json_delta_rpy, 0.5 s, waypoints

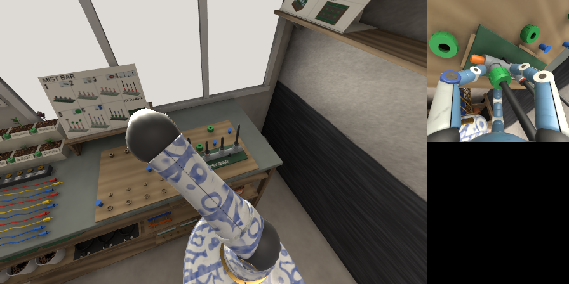R 510 71 853, 1 -44 -90, 0 -90 44, 49, tips 0 -32 147, 28 16 147, -28 16 147. Base. Camera 14 126 1515, 62 -22 -75, -34 -94 0

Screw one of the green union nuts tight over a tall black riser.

{"arm": {"position": {"x": -9.8, "y": -2.9, "z": 0.2}, "rotation": {"roll": -0.2, "pitch": -0.1, "yaw": 58.6}, "grip": 0.21, "thumb": {"thumb_x": 0.0, "thumb_y": 11.5, "thumb_z": 0.0}, "index": {"index_x": -10.2, "index_y": -5.9, "index_z": -0.1}, "middle": {"middle_x": 10.0, "middle_y": -5.8, "middle_z": -0.1}}}
